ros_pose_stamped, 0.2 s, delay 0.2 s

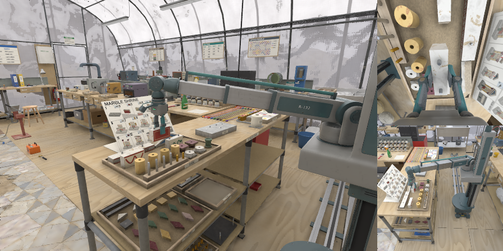R 725 459 1002, 0 0 -100, 100 -1 0, 30. Base. Camera -16 1086 1294, 64 -72 -27, -75 -66 0
pose: {position: {x: 0.7254, y: 0.4594, z: 1.0015}, orientation: {x: 0.710, y: 0.704, z: -0.001, w: 0.001}}
gripper: {position: 0.0296}
base: {forward: 0.0000, left: 0.0000, turn_left: 0.000}

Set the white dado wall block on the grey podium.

pose: {position: {x: 0.7816, y: 0.4191, z: 1.0478}, orientation: {x: 0.715, y: 0.699, z: -0.001, w: 0.001}}
gripper: {position: 0.0188}
